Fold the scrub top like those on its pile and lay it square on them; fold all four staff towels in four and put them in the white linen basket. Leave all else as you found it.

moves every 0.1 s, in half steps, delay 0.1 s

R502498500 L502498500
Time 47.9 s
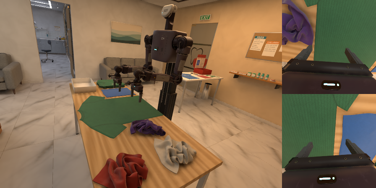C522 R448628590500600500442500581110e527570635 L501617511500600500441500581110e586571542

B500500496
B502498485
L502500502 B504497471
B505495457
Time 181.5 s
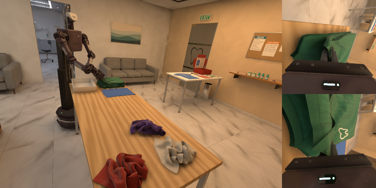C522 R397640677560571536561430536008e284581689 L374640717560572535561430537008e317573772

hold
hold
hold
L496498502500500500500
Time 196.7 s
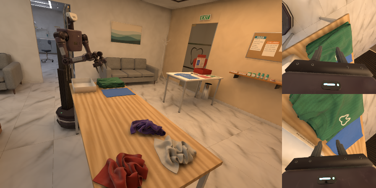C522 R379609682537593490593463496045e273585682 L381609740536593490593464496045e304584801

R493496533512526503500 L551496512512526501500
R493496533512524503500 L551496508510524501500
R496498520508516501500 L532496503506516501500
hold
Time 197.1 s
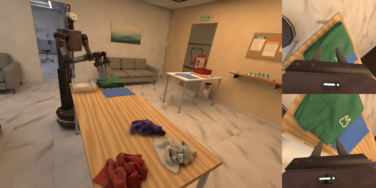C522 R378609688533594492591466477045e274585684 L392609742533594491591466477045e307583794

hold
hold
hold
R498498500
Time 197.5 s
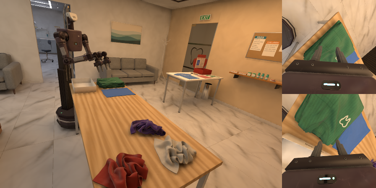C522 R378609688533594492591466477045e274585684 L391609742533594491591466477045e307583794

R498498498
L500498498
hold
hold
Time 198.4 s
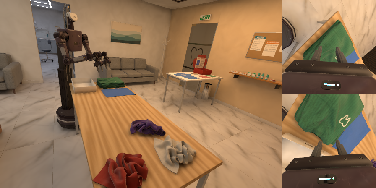C522 R378609688533594492591466476045e274585685 L392609741533594491591466476045e308583795

B503528474
B504535468
R498498502 B506541463
B507546458
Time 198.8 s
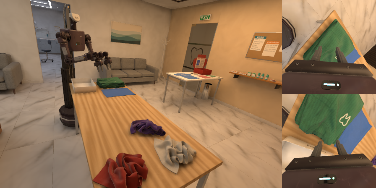C522 R377609690532594489588466468045e274585694 L396609741532594488589466469045e315583801

R500500502 B508550454
B508555450
L498498502 B509559446
B510561443
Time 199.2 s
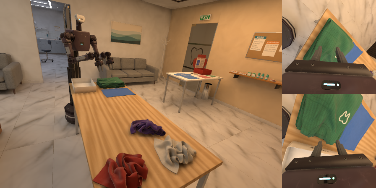C522 R377609693530594484582466454045e276585717 L404609741530594483582466454045e336583814

B511563442
B511565441
B511565440
B511565440
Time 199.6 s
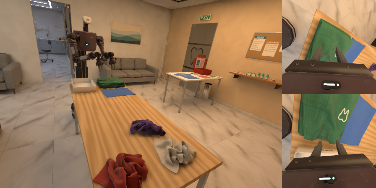C522 R378609696527594479574466442045e281585733 L412609740527594479574466442045e353583822

B510564441
B510562443
B510559445
B509555449
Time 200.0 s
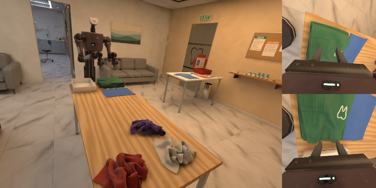C522 R379609700523594474562466430045e290585753 L420609736522594474562466430045e377583827

B508551453
B507547457
B506542461
B505536467
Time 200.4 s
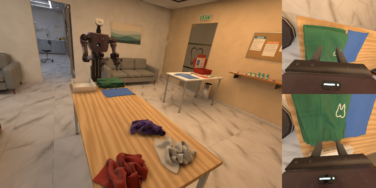C522 R380609703518594471550466421045e302585771 L427609732518594471551466421045e401583829

B504529473
B503523479
B502516485
B501509492
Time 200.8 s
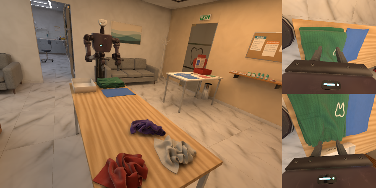C522 R381609704516594470545466418045e307585778 L429609730516594470545466418045e410583828

B500503497
B499503497
B500508493
B500514487
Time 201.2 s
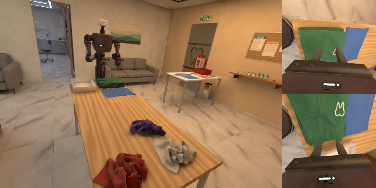C522 R380609704516594470544466417045e308585779 L428609730516594470544466417045e412583828

B500519483
B500524479
B501529475
B501532470
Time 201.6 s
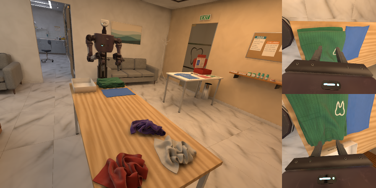C522 R381609706514594469538466414045e313585785 L431609729514594469539466414045e420583828

B501536467
B501540463
B502544460
B502548456
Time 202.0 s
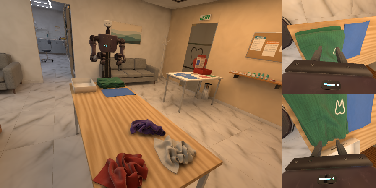C522 R381609710511594467529466411045e323585796 L433609726510594467529466411045e434583826

B502551453
B502554450
B503557448
B503560446
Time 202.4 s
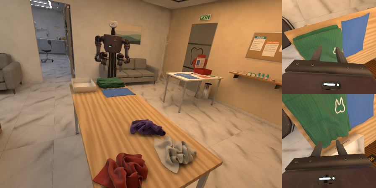C522 R382609714506594466517466408045e334585805 L436609724506594466517466408045e448583823

B503562444
B503563442
B504565440
B504566439
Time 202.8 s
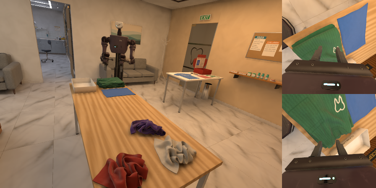C522 R385609720500594466498466406045e359585820 L441609719499594466498466406045e473583813

B504567438
B503568438
B503569438
B504569438
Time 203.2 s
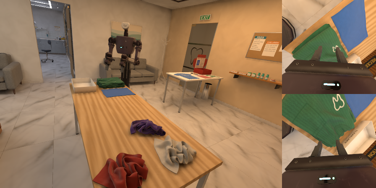C522 R389609724493594466480466408045e382585828 L443609713493594467481466408045e493583799

B504568438
B504566439
B504566439
B504565441
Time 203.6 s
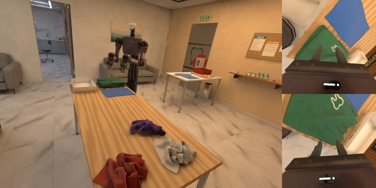C522 R394609728488594468466466413045e400585831 L445609707487594468466466412045e506583787

B503562443
B503560445
B502558446
B502556449
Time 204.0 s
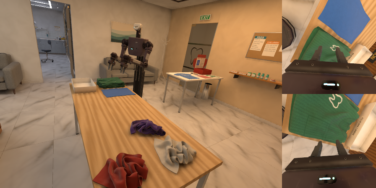C522 R399609731482594471451466420045e423585831 L445609702482594471451466420045e520583769

B502552452
B502549455
B502546458
B502542462
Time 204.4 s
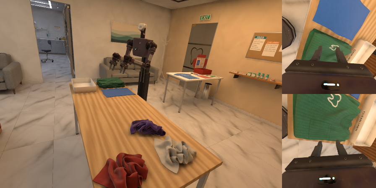C522 R403609732478594474440466428045e442585828 L445609697478594474440466428045e529583752

B501538465
B501534469
B501529473
B500525477
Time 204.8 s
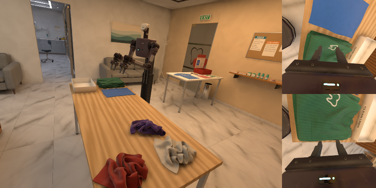C522 R406609733475594476432466435045e458585823 L444609693475594477432466435045e534583737

B500521481
B500516486
B500511490
B500506494
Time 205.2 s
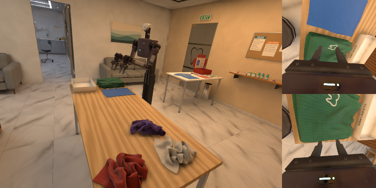C522 R408609733474594477429466438045e464585821 L444609692474594478429466438045e536583731

B501503498
B503507499
B506515496
B511525493
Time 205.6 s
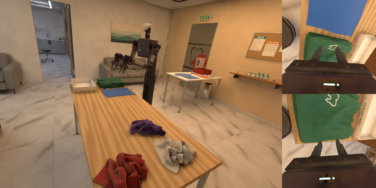C522 R408609733474594477429466439045e465585820 L444608691474594478429466439045e536583729

B515535492
B518543491
B520549489
B523553487
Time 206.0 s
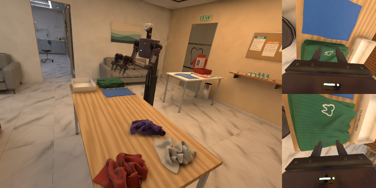C522 R412609716473594478427466441045e472584801 L447609673473594479427466441045e540583709

B525557486
B526560485
B526561485
B526561485
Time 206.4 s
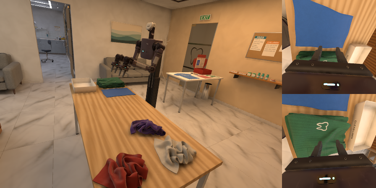C522 R416609698473594479424466444045e478585783 L449609653472594480425466444045e543583689

B526560486
B525557487
B523552488
B520547488
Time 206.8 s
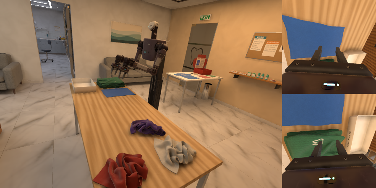C522 R420609672472594481422466448045e487585753 L451609627471594481422466447045e547583655

B517540490
B513532492
B510523494
B506515496
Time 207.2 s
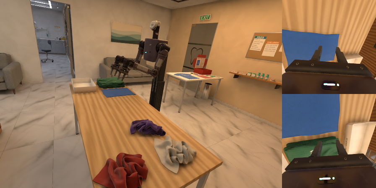C522 R422609660471594482421466450045e491585739 L451609614471594482421466449045e548583639

hold
hold
hold
hold
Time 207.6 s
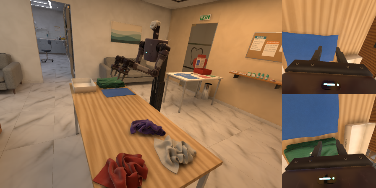C522 R422609660471594481421466450045e491585738 L451609613471594482421466450045e548583637

hold
hold
hold
hold
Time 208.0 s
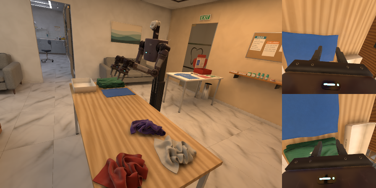C522 R422609660471594482421466450045e491585738 L451609613471594482421466450045e548583638

hold
hold
R475494490505502491491 L477494486505500491491
R450490478511502483500 L451490472511502483500
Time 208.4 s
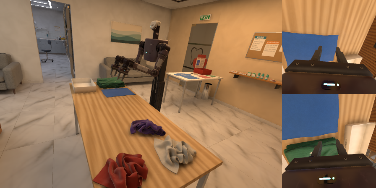C522 R420609659473595483419468450045e489584734 L450608612473595483420468449045e545582637

R439488469512500481500 L437488465512502481500
R441490471512502481500 L439490467510502481500
R446486475512502481500 L443486471510502481500
R448482479511502483500 L447484473510502481500
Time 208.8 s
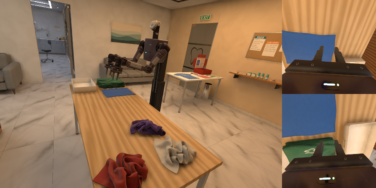C522 R408607653486599492416484449036e480576721 L437607605486599491416484449036e529573636

R452484480511502483500 L451484472511502483500
R454488480509502485500 L454488474509502485500
R467490485507502489500 L467492485507502489500e443414489
R488494495 L488496497
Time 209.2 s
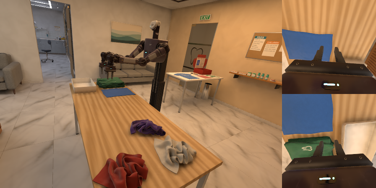C522 R396604648500600500414500449036e463556709 L424604599500600500414500449036e508550634

R502496502500500500500
L510496501
hold
hold
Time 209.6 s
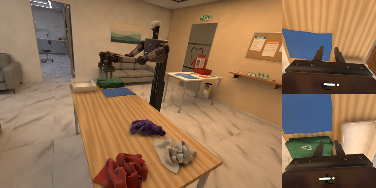C522 R396604648500600500414500449036e463556709 L425604599500600500414500449036e508550634

hold
R502500502 L506498499
R504500502
hold
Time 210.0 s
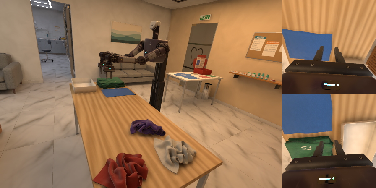C522 R395605648500600500414500449036e463556709 L425604599500600500414500449036e508551634

L506498501
hold
hold
R502504502 L504504500
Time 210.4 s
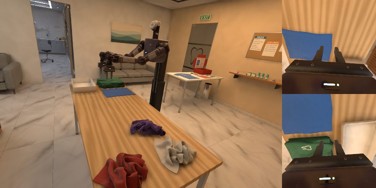C522 R396605648500600500414500449036e463556709 L425604599500600500414500449036e508551634

R502516502e494506497 L504514502e492502499
R504528502e496524496 L504526502e494520499
R504538502e496532496 L504538502e494530497
R502546502e494530497 L504546500e494528499
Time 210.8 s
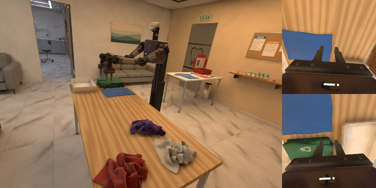C522 R396611648500600500414500449036e463562709 L425611599500600500414500449036e508556634

R504546502e494530497 L504546502e494528499
R504540504e494530497 L506540501e494528499
R504536504e494528497 L506536501e494528499
R504534504e492526497 L506534501e494526499
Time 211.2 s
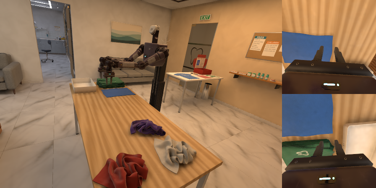C522 R396621648500600500414500449036e463570709 L425621599500600500414500449036e508565634

R504536502e492526497 L506536501e494526499
R502534502e493528495 L504534502e494526499
R502536502e493528495 L504536502e494528497
R504536502e494528497 L504536502e494528497
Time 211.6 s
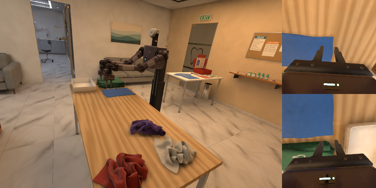C522 R395628648500600500414500449036e463577709 L425628599500600500414500449036e508571634

R504536502e494528497 L506536499e494528499
R502536502e494530497 L506534499e494528497
R502536502e494530497 L504536502e494530499
R504538502e494530497 L504538502e494530499
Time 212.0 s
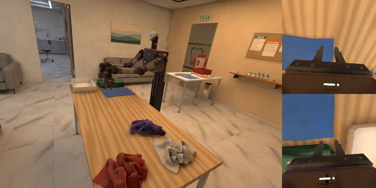C522 R395637648500600500414500449036e463585709 L425636599500600500414500449036e508580634

R504538502e494530497 L504538502e494530499
R502532502e494530497 L504532502e494530499
R502522502e495528494 L504522502e494528497
R504510502e496512496 L504510502e496512496
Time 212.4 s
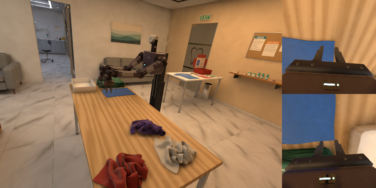C522 R395645648500600500414500449036e463596709 L425645599500600500414500449036e508591634

Re494496497
hold
hold
hold
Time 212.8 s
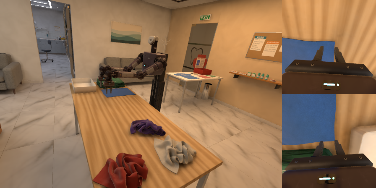C522 R396646648500600500414500449036e463597709 L425645599500600500414500449036e508592633

R502530502 L504530502
R502558502 L504560502
R502556504 L506558501
R502534502 L504532502
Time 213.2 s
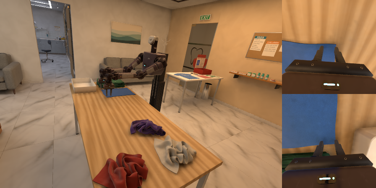C522 R396654648500600500414500449036e463597709 L425654599500600500414500449036e507591634

R504514502 L504514502
hold
hold
R504508504500500500492 L506506501502500500492
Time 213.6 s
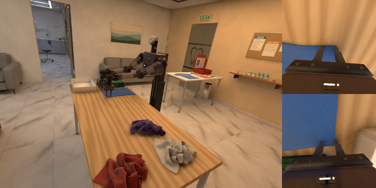C522 R396656648500600500414500449036e462596709 L425656599500600500414500449036e507590634

hold
R504506502 L506506503500500500500
R504506502502500498504
R504506502500500500493 L506506501500500500494
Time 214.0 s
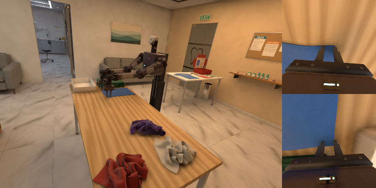C522 R396656648500600500414500449029e462596709 L425656599500600500414500449028e507590634

R506506503 L508506503
R509506507500500500490 L510506505500500500492
R511506507502500498490 L512506505
R513506509502500498490 L514506505500500498492
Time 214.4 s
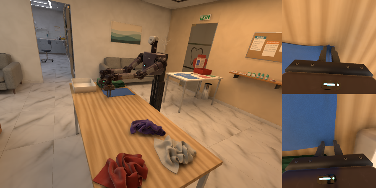C522 R396656648500600500414500449028e463597710 L425656599499600500414499449015e508592635

R513506509500500500500 L514506505500500498493
R513506509 L514506505500500500495
R511506507500500500491 L514506505
R511506509502500498491 L514506505500500498500
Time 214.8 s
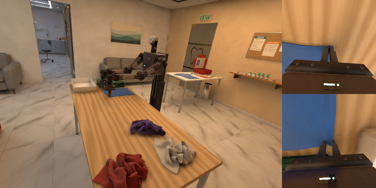C522 R398656649500600499414499449010e465600711 L427656600499600500414499450006e510595635

R509506507502500500495 L514506505
R509506507 L512506503
L510506501
hold
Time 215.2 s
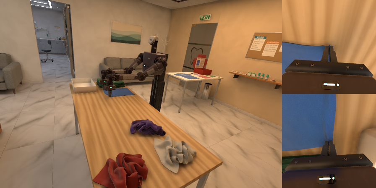C522 R399656649499600499414499449003e465601711 L427656601499600500414499450003e510596636

hold
R515488511498500502500 L516488505498500502500
R526470516497500506500 L527468510495500507500
R530456517495502510500 L531454513493500511500
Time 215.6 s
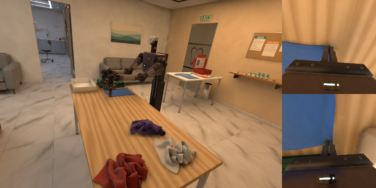C522 R401653651497600498414497449003e469606713 L430653602497600498414496450003e515602636

R530452517495500510500 L532452517495500510500
R530456519495500510500 L532456517495500509500
R530460519495500510500 L532458517493500511500
R534460521493500511500 L534460519493500511500
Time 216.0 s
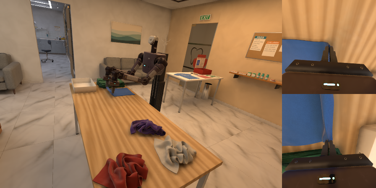C522 R406645654490599494414488450003e475612716 L435645605490599495414488450003e521609635

R536460523493500513500 L538460521493500511500
R538462523493500513500 L540462521493500513500
R538464523493500513500 L540464521493500513500
R538466523493500513500 L540466523491500513500
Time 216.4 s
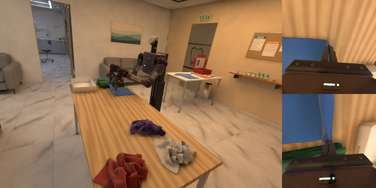C522 R414636658481597488416477451003e483619722 L443636610480598490416478451003e532615633

R540468525493500515500 L542468524489498515500
R543470526491500515500e524522544 L544470524489500515500
R543472526491500515500e524520548 L546470524491500515500
R543478528491500517500 L546476524491500515500
